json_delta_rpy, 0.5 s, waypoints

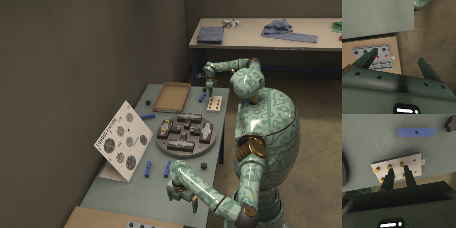R 370 -588 917, -1 0 -100, 0 -100 0, 28. L 341 450 1046, 0 0 -100, -94 34 0, 110. Base. Camera 105 1190 2126, 25 -76 -61, -97 -24 -9

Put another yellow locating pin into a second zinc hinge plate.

{"right": {"position": {"x": -5.0, "y": -9.2, "z": -3.8}, "rotation": {"roll": -0.2, "pitch": 0.0, "yaw": -0.1}}, "left": {"position": {"x": 0.3, "y": 0.4, "z": -0.3}}}
